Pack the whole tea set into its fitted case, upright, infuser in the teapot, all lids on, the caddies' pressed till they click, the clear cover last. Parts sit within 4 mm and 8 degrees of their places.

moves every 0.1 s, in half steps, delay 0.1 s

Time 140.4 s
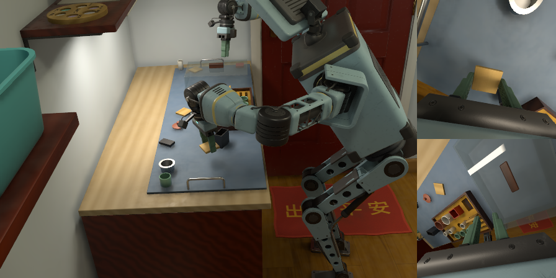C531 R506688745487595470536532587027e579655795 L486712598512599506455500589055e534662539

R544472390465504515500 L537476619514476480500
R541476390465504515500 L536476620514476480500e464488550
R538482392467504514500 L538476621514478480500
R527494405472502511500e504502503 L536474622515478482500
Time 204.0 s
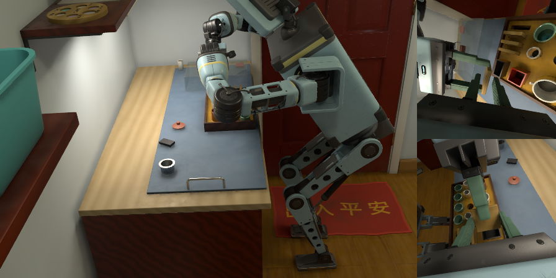C531 R492693710497571429400500505055e533667813 L492690709503570572497572430027e504672596

hold
hold
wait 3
R500500500500500500518
hold
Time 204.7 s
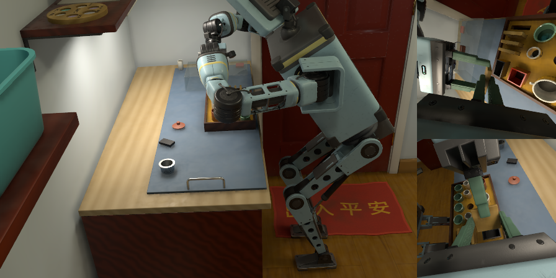C531 R492693710497571429400500505055e533667813 L492690709503570572497572430008e504672596

hold
hold
hold
hold
R501488513 L503494501497494499500
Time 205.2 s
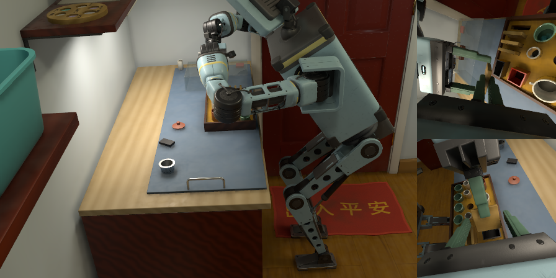C531 R492693710497571429400500505073e533667813 L492690709503570572497572430008e504672596

R499476531 L507492501493486499500
R494466554504504500500 L515492503487476501500
R485464575509510500500 L522494506481464499500
R469472600515516498500 L531494506476452495500
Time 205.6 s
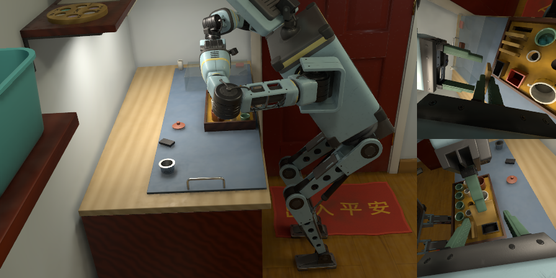C531 R491688716496572430400500506073e536666816 L494689709496573568504568427008e503668597

R454486618521524497500 L538498506470442492500
R445502623526528497500e529484516 L540498505471438489500e505410573
R441514623528530493500e519486510 L541498504472436486500
R439516624529532490500e508486502 L545498502473436481500
